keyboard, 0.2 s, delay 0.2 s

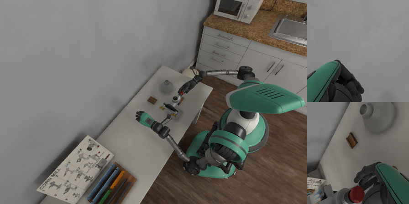R 136 1053 708, -59 0 -80, -48 81 35, 46, tips 15 16 125, 23 77 126, 7 78 126, -10 40 66, -22 39 59. L -182 922 466, -61 52 60, 52 83 -20, 0, tips 21 -44 80, 17 -48 124, 6 -44 75, -10 -40 66, -22 -39 59. Base. Camera 1257, -8 86 51, 100 9 0

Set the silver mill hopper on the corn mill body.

R> d11 r15 w15
